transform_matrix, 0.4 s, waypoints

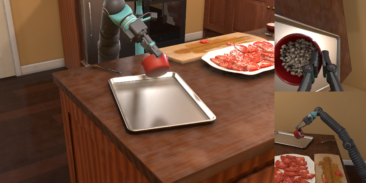R 619 389 1045, 30 73 -61, 58 37 73, 6. Camera 1744 610 1446, -87 -23 -43, -25 97 -1
matrix: -0.759 0.577 0.301 0.619 0.573 0.373 0.730 0.389 0.309 0.726 -0.614 1.045; gripper: 0.006

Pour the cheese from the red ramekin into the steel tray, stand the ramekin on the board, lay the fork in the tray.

matrix: -0.834 0.442 0.329 0.645 0.503 0.368 0.782 0.410 0.224 0.818 -0.529 1.043; gripper: 0.000
